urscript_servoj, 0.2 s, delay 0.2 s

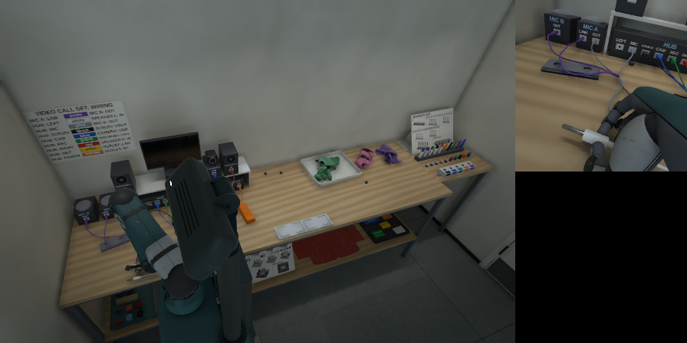R joints 64 64 129 -60 44, 279 -376 13, 49 -7 -87, -14 -99 0, 2, tips 18 34 106, 19 57 108, 6 45 63. Torso joints 744. Base. Camera 6 494 1282, -27 -70 -66, -94 34 3
servoj([1.1228, 1.1257, 2.2548, -1.0423, 0.7629])
rq_move(250)
set_thumb([0.018, 0.034, 0.106])
set_index([0.019, 0.057, 0.108])
set_middle([0.006, 0.045, 0.063])
set_torso([0.744])
set_base([0.000, 0.000, 0.0000])

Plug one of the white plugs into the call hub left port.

servoj([1.1217, 1.0496, 2.3014, -1.0117, 0.7638])
rq_move(255)
set_thumb([0.019, 0.036, 0.105])
set_index([0.019, 0.054, 0.107])
set_base([0.000, 0.000, -0.0006])
